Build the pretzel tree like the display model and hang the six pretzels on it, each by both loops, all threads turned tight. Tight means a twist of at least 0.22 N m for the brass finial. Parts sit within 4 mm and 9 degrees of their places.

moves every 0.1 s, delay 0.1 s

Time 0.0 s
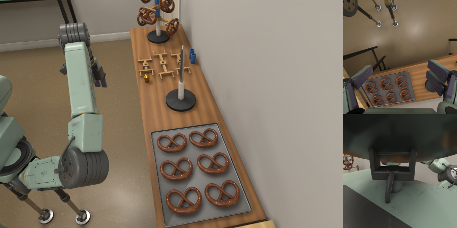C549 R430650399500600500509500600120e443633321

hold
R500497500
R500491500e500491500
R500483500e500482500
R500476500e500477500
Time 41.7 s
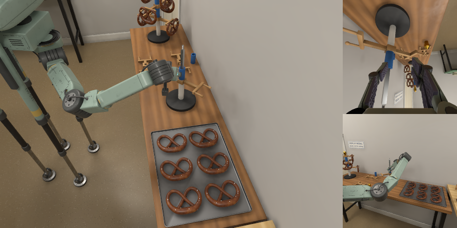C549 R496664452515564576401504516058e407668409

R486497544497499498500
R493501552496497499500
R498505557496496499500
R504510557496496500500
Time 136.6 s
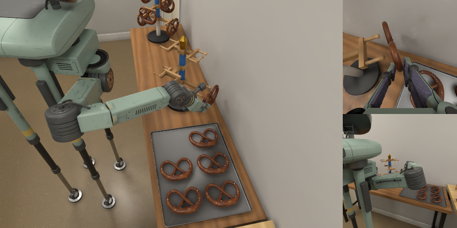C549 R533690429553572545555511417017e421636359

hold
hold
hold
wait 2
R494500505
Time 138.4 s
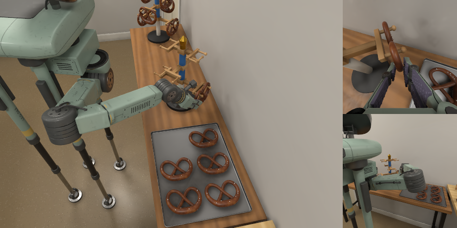C549 R524693436552572545556511418017e417637359

hold
R500500500500500500500
hold
hold
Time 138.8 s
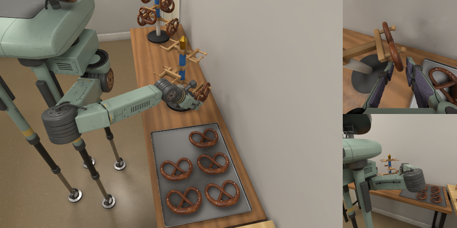C549 R525693436553572545555511418031e417637359

hold
R494493495
R490486490
R488484484498499503500
R490489479497497506500
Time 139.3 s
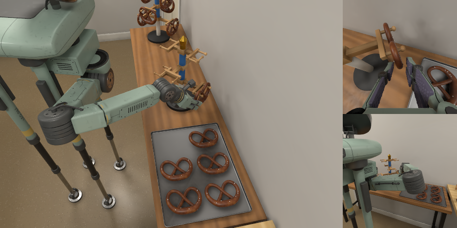C549 R522690434553572545555511417031e413638359

R493496468494494512500
R494501457490491518500
R495504447487487521500
R496508441485483521500
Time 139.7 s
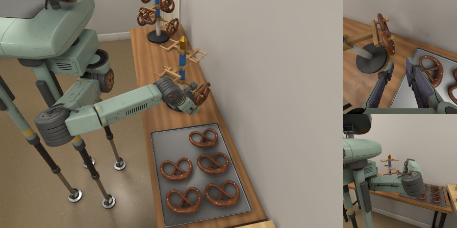C549 R518688418532585541561514422031e416637359

R497511439482481520500
R498514439479481517500e537498503
R500517438476481513500e532501503
R501521438473482511500
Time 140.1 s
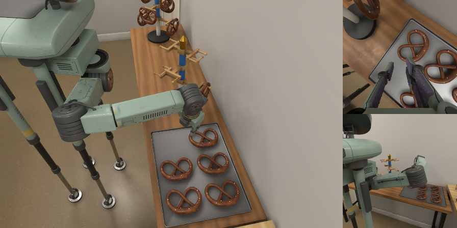C549 R517693392500598521576514437031e430636360

R501521444472484508500
R501519452474487505500e514502502
R501515464480490503500e509508499
R502511477487494502500
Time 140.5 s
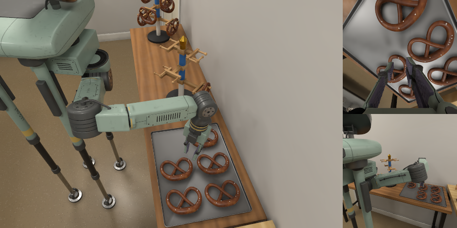C549 R517700372489599488587504450031e435635361

R501504489493497501500
hold
hold
hold
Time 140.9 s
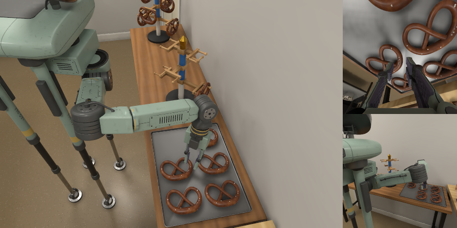C549 R517703366487596476589500455031e437635361

hold
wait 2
R499509498
R498517496
R498520495
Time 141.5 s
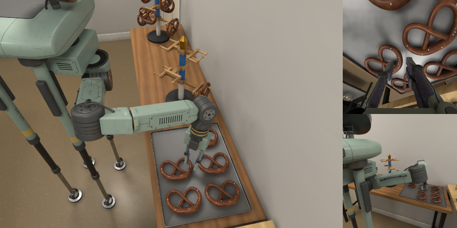C549 R517705366488596476589500455031e437636361

R498519495
R498515497
R498512498
R499506498
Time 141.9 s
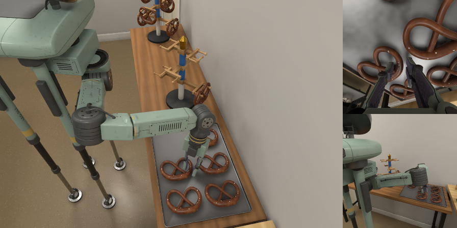C549 R516713364487596476589500455031e436640359

R500502499
R500501500500500500485
hold
hold
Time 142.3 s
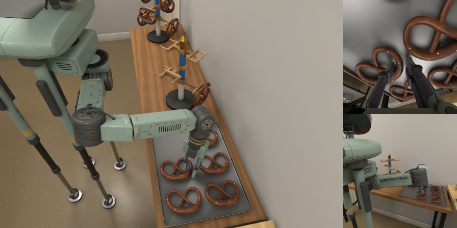C549 R516714364488596476589500455023e436640359

hold
R500500500
hold
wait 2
R500489500
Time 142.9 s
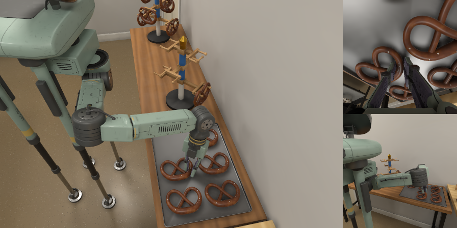C549 R516714364488596476589500455020e436640359

R500479500
R499474502502501498500
R497477506506503496500
R495478514513506492500
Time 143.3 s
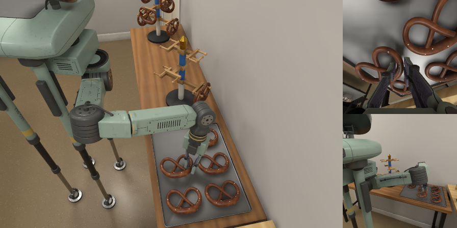C549 R516707364489597477589500455020e435637360

R493478521519509490500
R489477529524511488500
R485476535528513487500
R482476540531513487500
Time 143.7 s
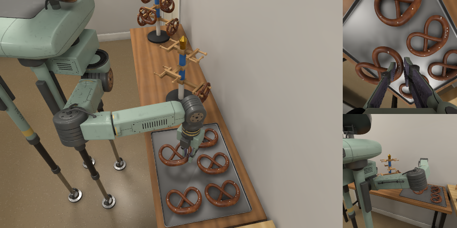C549 R513697373501600502583500444020e423640358

R481476543532513488500
R482478545532512490500
R482480547533511492500
R482481548534510493500
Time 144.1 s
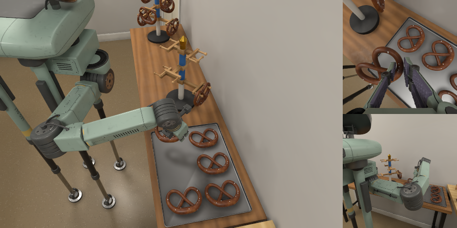C549 R505687390523588542572513432020e403653356

R484482548535509493500
R486483548535508494500
R489484547535507495500
R493486543533505497500
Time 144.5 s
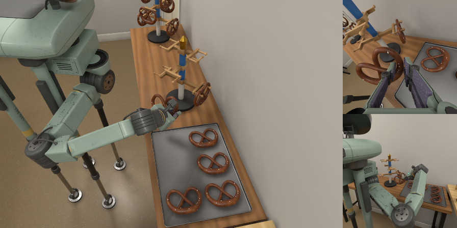C549 R498678413541551576565542437020e387681362

R497488537529503497500
R499491526522501498500
R500494515514501499500
R500498508
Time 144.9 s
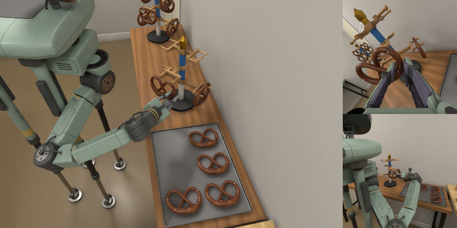C549 R497674426546521586564560452020e385696367

R500500503502500500500
hold
hold
hold
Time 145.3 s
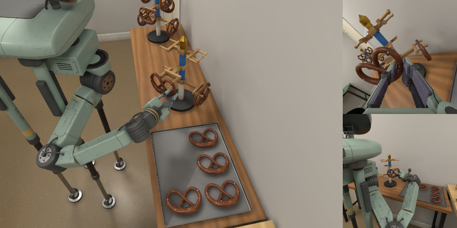C549 R497674428546515587564562455020e385699368

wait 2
R505500506
R510500513
R513500516
R512501515e512493493
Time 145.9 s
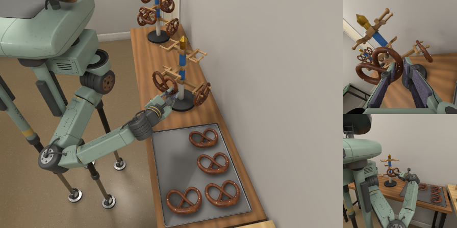C549 R500674431546516587564562455020e388698367

R509503513501500501500
R507505510
R504506505
R501506502
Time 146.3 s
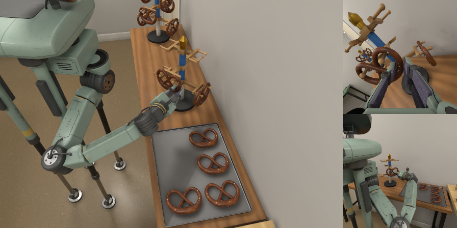C549 R503675436546515588564563456020e392697364

R500504500
hold
hold
hold
R500500500500500500513
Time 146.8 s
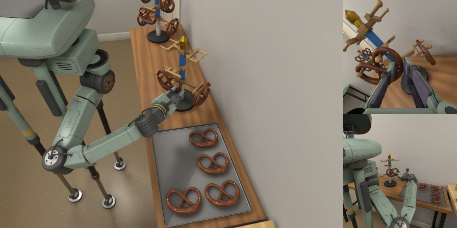C549 R503676436546515588564563456020e392698365

hold
hold
hold
hold
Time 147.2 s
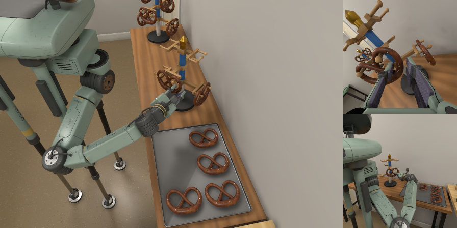C549 R503676436546515588564563456033e392698365

hold
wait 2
R495499491
R490498480498500500495
R485502470493499500500
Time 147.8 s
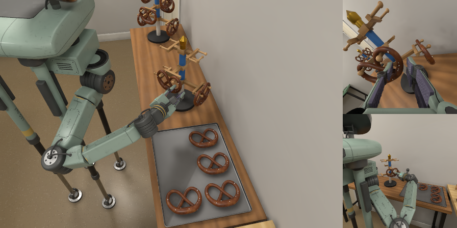C549 R502676434546515587564563455033e391698365

R483509466487498501500
R482518458478497503500
R482525451470497504500
R484527446466499505500
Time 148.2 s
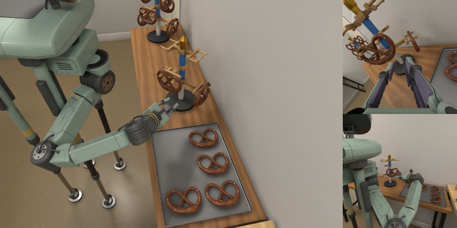C549 R495681417543538582564552443028e384691366

R489527445465503505500e484451498
R497526443466509505500
R504525442468515505500
R513522446475522506500
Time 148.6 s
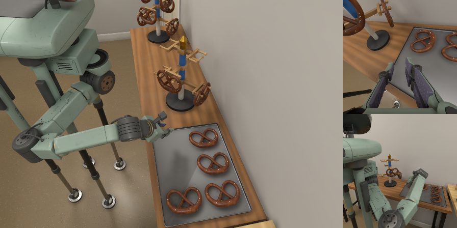C549 R492694391545577546552519417028e376668365

R520519452483528507500
R525515459492532508500
R527510469500534509500
R528507477505534510500
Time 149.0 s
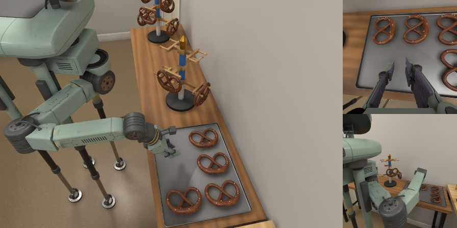C549 R501700373547587515509512401028e382653363

R528506483508533510500
R528504487511533510500
R527503490512532511500
R525503493513531512500
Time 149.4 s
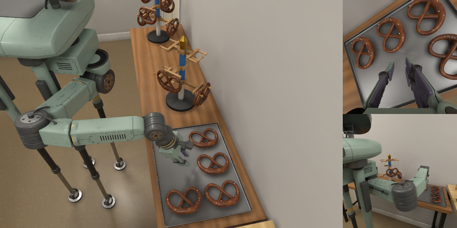C549 R511702368539592508467522408028e394644360

R524502495513530512500
R522501497511528512500
R520500499510525511500
R514500500508518508500
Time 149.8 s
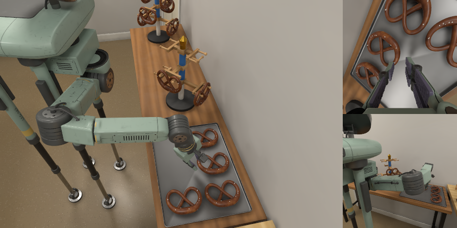C549 R521703366526596511428527436028e412638359

R508501499505511505500
R504501499502505502500
hold
hold
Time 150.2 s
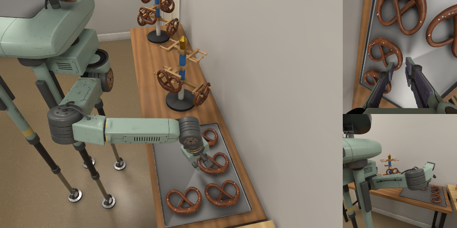C549 R524703366522597514418526449028e421636359

hold
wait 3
R501508502
R503516503
R504520504
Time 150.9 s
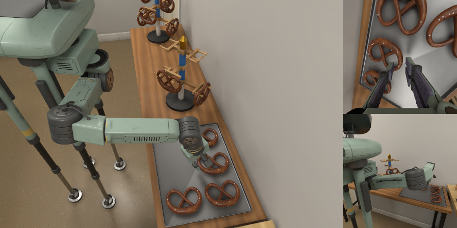C549 R525705366522597514418526448028e421638358

R504518503
R503515503
R502512502
R501506500
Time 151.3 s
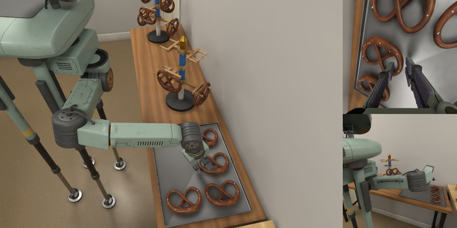C549 R526712367522597514418526448028e423640358

R500502500
R500500500
R500500500500500500486
hold
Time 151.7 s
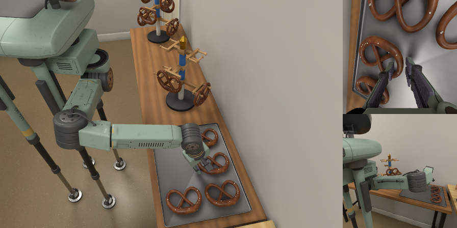C549 R526713367522596514418526448028e423641357

hold
hold
hold
hold
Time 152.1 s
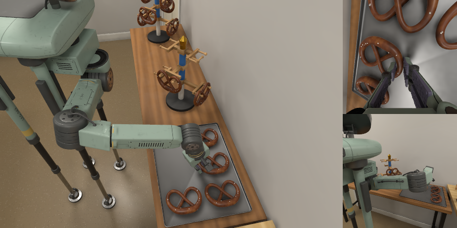C549 R526713367522597514418526448018e423641357

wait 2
R500490500
R500480501
R500473503503499502500
R500473507506498504500
